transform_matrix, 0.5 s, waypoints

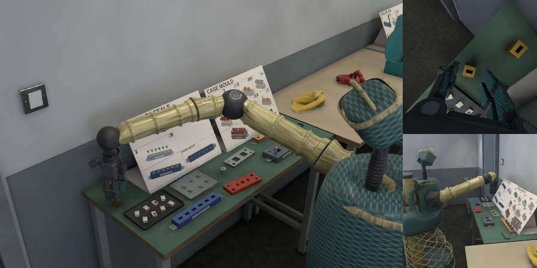R 906 4 61, -1 0 -100, 6 -100 0, 53. Base. Camera 171 1103 1058, 29 -81 -50, -94 -34 0
matrix: 0.998 0.057 -0.009 0.906 0.057 -0.998 0.004 0.004 -0.009 -0.004 -1.000 0.061; gripper: 0.053
base: 0.000 0.000 0.000

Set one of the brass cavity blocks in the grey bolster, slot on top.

matrix: 0.998 0.065 -0.001 0.909 0.065 -0.998 0.007 0.007 -0.001 -0.007 -1.000 0.062
